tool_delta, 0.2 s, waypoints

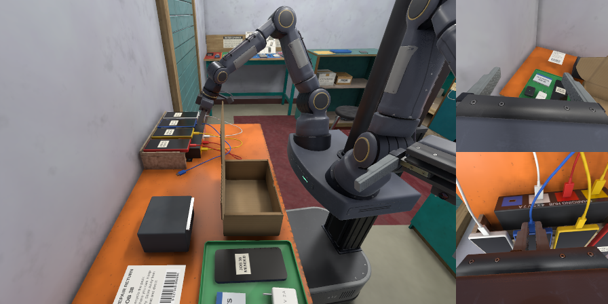R -128 398 850, -39 92 0, 0 0 -100, 11. L 223 210 181, -86 33 -38, -38 6 92, 110. Base. Camera 487, -1 55 83, 100 1 0

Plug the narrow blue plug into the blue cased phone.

R500500500500500500510 B500500500
